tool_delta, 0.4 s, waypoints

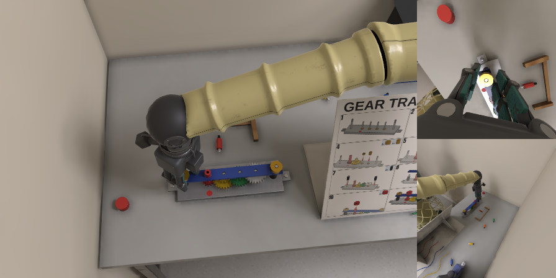R -70 753 310, 0 100 0, 54 0 84, 35. Camera 829, -2 89 46, 100 2 0

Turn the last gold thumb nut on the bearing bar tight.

R500499500500500500479
